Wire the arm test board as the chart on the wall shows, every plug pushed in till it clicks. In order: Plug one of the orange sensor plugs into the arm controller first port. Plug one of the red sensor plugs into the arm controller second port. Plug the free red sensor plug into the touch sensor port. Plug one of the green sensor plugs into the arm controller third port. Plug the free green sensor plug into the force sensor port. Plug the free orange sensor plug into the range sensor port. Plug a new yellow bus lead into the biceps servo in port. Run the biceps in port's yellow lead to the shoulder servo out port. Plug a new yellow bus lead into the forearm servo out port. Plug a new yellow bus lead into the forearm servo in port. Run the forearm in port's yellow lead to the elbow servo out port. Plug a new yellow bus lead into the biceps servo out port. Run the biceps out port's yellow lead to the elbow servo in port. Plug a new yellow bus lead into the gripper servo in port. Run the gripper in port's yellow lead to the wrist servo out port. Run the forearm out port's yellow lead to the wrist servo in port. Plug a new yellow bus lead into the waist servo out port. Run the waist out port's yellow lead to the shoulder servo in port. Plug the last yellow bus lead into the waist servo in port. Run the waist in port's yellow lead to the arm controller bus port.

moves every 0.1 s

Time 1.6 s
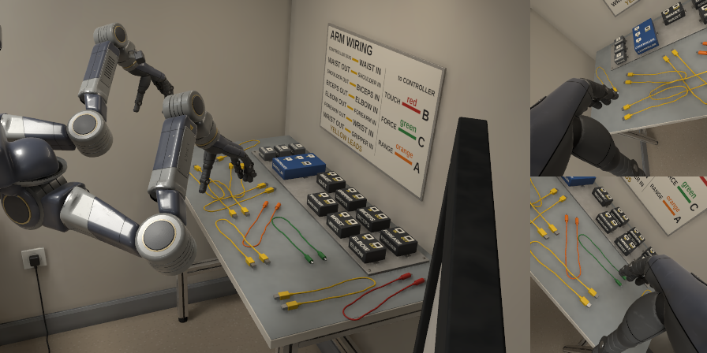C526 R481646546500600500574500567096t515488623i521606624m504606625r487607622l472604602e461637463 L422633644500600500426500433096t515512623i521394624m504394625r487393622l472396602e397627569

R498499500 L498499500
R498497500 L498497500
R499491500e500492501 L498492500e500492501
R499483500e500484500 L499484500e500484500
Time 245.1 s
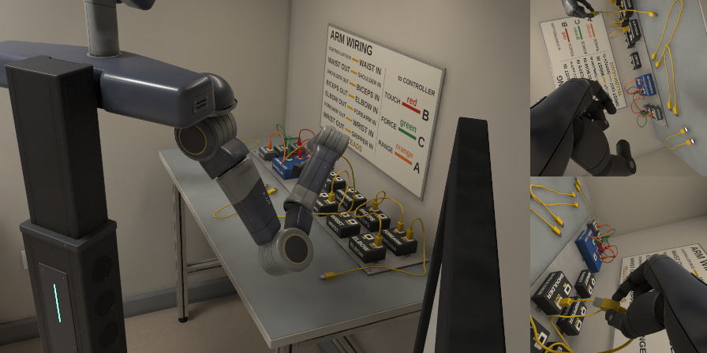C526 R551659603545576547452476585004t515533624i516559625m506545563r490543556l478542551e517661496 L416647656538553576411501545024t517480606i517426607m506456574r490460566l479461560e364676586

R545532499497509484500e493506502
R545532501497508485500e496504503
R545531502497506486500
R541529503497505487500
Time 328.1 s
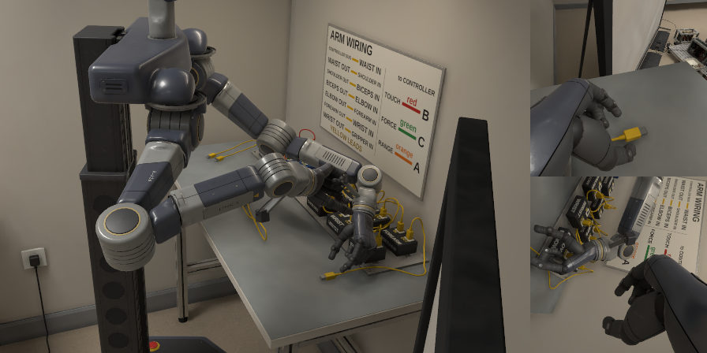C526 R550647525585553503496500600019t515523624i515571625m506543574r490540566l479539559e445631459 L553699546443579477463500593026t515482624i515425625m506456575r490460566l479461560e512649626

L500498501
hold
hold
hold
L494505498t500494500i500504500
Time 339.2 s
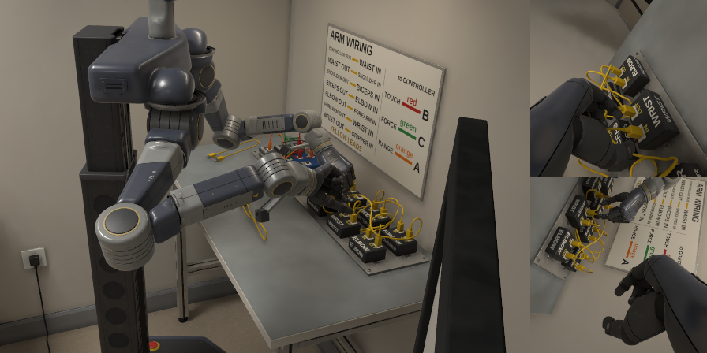C526 R551647525585553503496500600019t515523624i515571625m506543574r490540566l479539559e445631459 L559683608534594501462513591021t515478624i515429626m506456571r490459565l478461559e475663675

L474462506508492495500m500500502l501500501
L469464505510491494500m500500502
L467469502511491494500m500500502
L468477498510492496500
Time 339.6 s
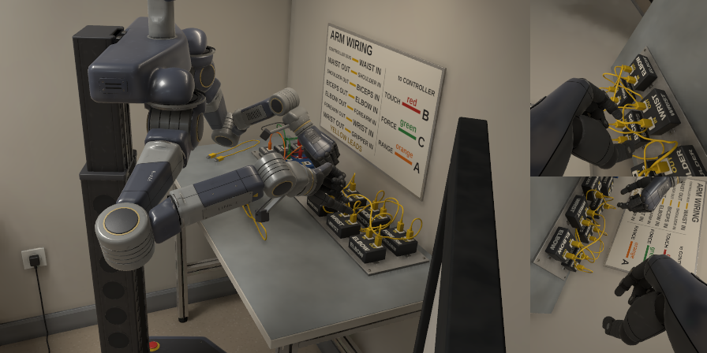C526 R550647525585553503496500600019t515523624i515571625m506543574r490540566l479539559e445631459 L547667611541589518451505587020t515477624i515429626m506456573r490459566l479461559e474663676

L471485495508494497500m500500501
L482492496504496498500
hold
hold
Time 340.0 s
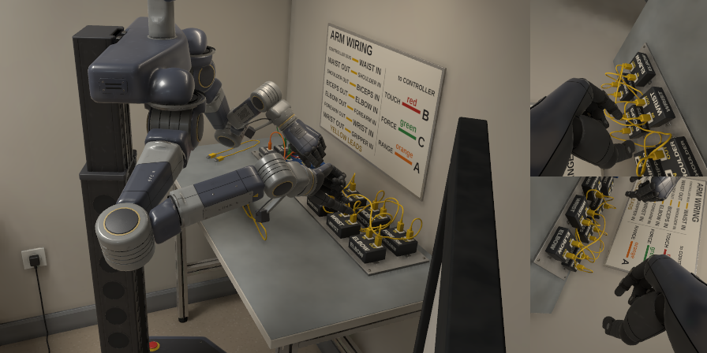C526 R551647525585553503496500600019t515523624i515571625m506543574r490540566l479539559e445631459 L539663610542586527446501584020t515477624i515429626m506456574r490459566l479461560e477662675

hold
hold
hold
L499501500
hold
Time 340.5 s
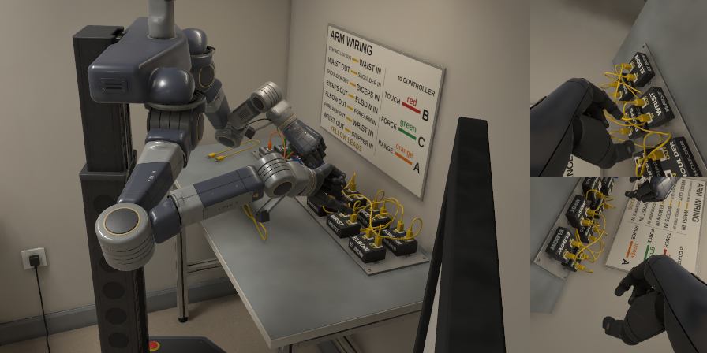C526 R551647525585553503496500600019t515523624i515571625m506543574r490540566l479539559e445631459 L539663610542587527446500584020t515477624i515429626m506456574r490459566l479461560e477662675

L499500500
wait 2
B499500501
B493501509
B482504524
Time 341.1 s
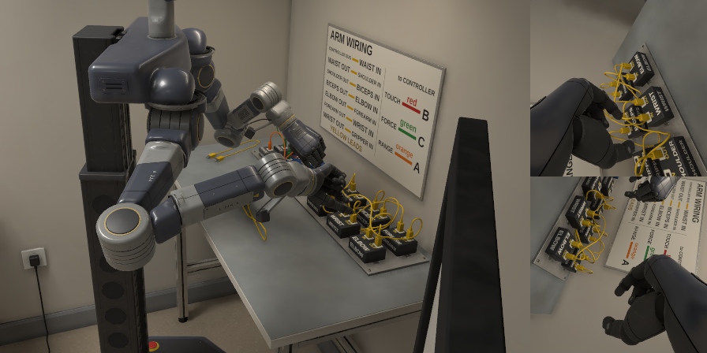C526 R551647526585553504495500600019t515523624i515571625m506543574r490540566l479539559e445631460 L538664611542587527445500583020t515477624i515429626m506456574r490459566l479461560e475662675

L496499501 B469506541
B459507554
B452508562
B450508565
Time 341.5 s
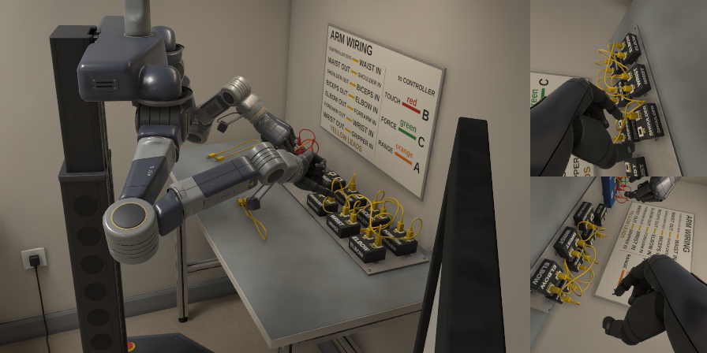C526 R539646547583553517480500598019t515523624i515571625m506543574r490540566l479539559e446631464 L514663628537587533433501574020t515477624i515429626m506456574r490459566l479461560e442663682

B452508563
B457507556
B466505545
B478504530
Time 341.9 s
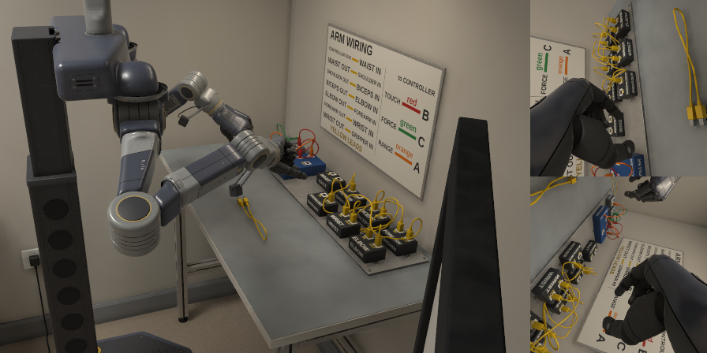C526 R524646567579553531463500593019t515523624i515571625m506543574r490540566l479539559e447631470 L485663643531587539421501561020t515477624i515429626m506456574r490459566l479461560e406663684

B491502514
hold
hold
hold
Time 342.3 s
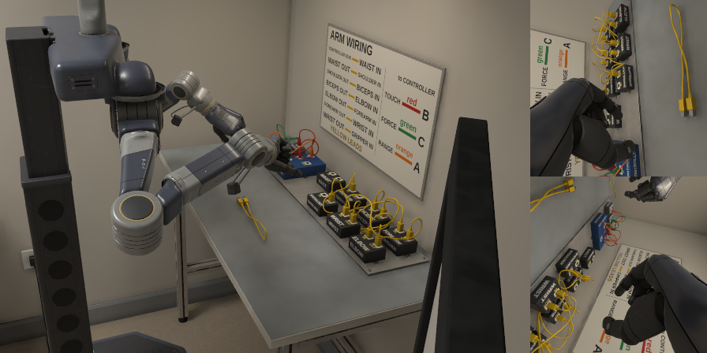C526 R523647570578553533461500592019t515523624i515571625m506543574r490540566l479539559e448631471 L482664645530587540419500559020t515477624i515429626m506456574r490459566l479461560e401663683

hold
hold
hold
hold
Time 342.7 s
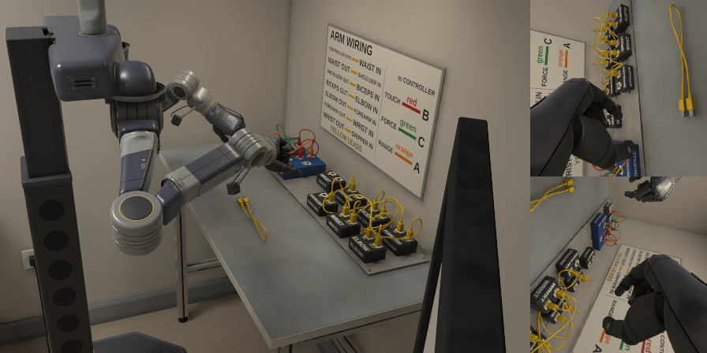C526 R523647570578553533461500592019t515523624i515571625m506543574r490540566l479539559e447631471 L482663644530587540419501559020t515477624i515429626m506456574r490459566l479461560e401663683

hold
Rt500499500i500501500
R498499500t499493501i499509501
Rt499481502i499522502
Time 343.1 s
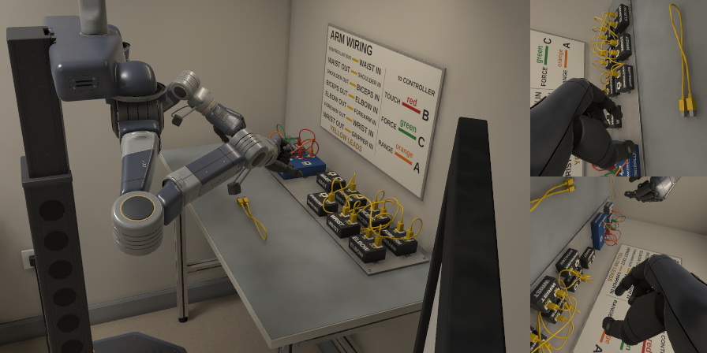C526 R523647570578553533461500592022t515522625i515573626m506543574r490540566l479539559e448631471 L482664644530587540419500559020t515477624i515429626m506456574r490459566l479461560e401663683

Rt500473500i500528499
Rt501473498i501525497
Rt501482497
hold
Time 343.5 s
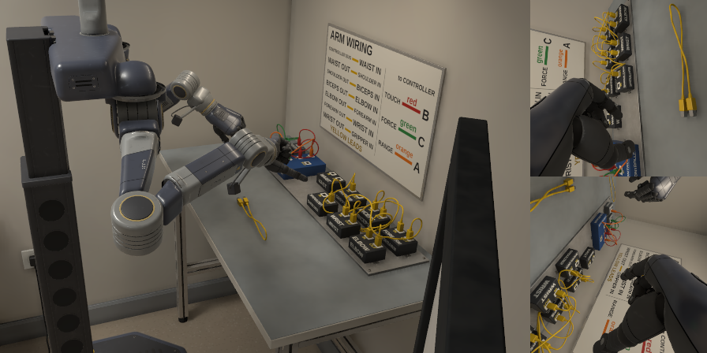C526 R523647570578553533461500592067t515491624i515603624m506543574r490540566l479539559e448631471 L482663644530587540419500559020t515477624i515429626m506456574r490459566l479461560e401663683

Rt500497499
Ri500501500
hold
Rt500504501i500496501
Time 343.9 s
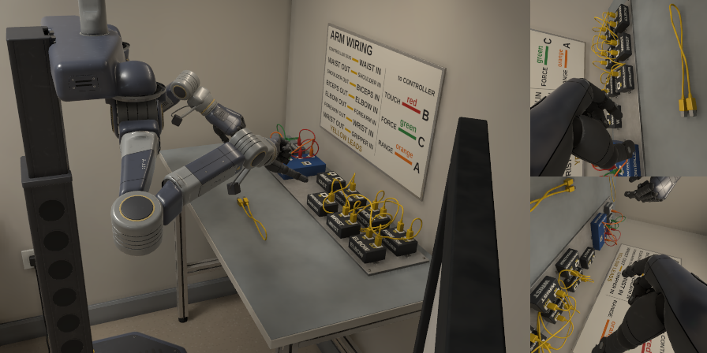C526 R523647570578553533461500592072t515488623i515606623m506543574r490540566l479539559e448631471 L482663644530587540419500559020t515477624i515429626m506456574r490459566l479461560e401663683

R498499502498504504500t500514501i500488502 L498496503502502498500
R496499506497509509500t500515500i500488501 L496490508504506497500
R493500512496512512500t500507501i500495501e528478501 L494487515506508495500
R490503517496515514500t500511501i500486501m500500498r500500499l500500499e535498511 L494487522507509494500
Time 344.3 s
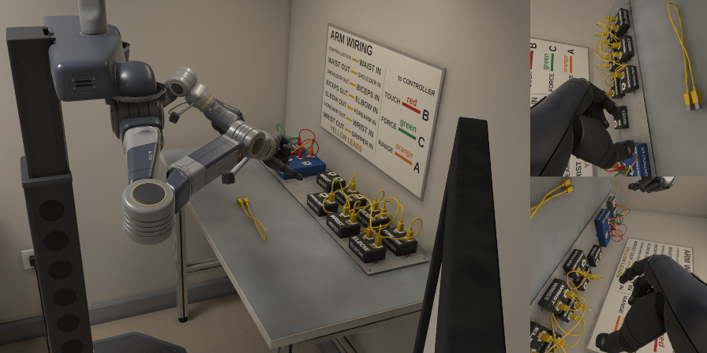C526 R522647572574563522472500596052t515502624i515594625m506543574r490540566l479539559e455623470 L481660648537583542424501565020t515477624i515429626m506456574r490459566l479461560e397661686

R488505521496518516500t500502500i500495499m500500501r500500501l500500501e543512521 L493487527507511494500
R485508527498522521500t500511500i500490501m500500499r500500499l501500500e553526537 L491485535508513492500
R482512533499525524500t500496499i500505499m500500501r500500501e560523549 L490484540509515490500
R480516536501527525500t500497499i500503499 L490485541509515490500
